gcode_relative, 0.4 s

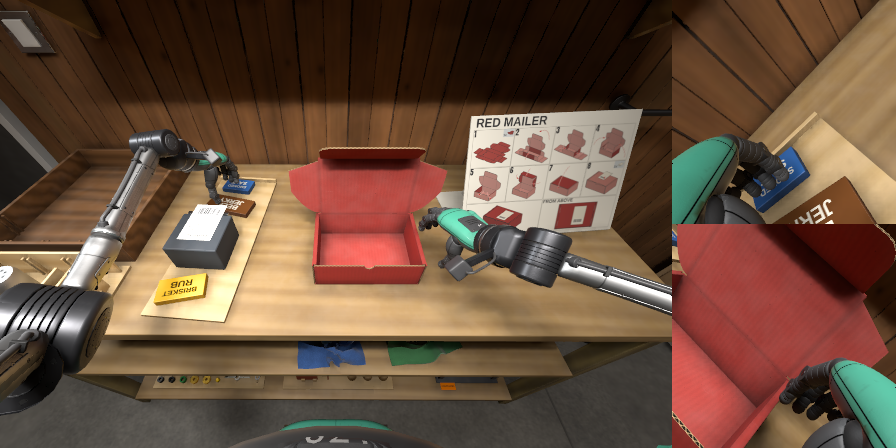R 452 -209 958, 28 9 -96, 91 28 29, 72, tips 15 3 125, 21 90 126, 4 90 125, -12 91 122, -28 92 108. L 651 292 946, 2 -2 -100, -96 26 -3, 69, tips 15 -5 125, 21 -89 126, 4 -89 125, -12 -90 122, -28 -91 108. Base. Head 0 45. Camera 99 -1 1402, 68 0 -73, 0 -100 0

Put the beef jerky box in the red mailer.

T1 G91 G1 X0.0 Y0.0 Z0.0 A0.0 B0.0 C0.0 S72.3
T2 G91 G1 X1.4 Y4.0 Z-3.2 A0.3 B-0.2 C0.5 S69.6
T2 M100 (little) -0.1 -1.6 -0.6
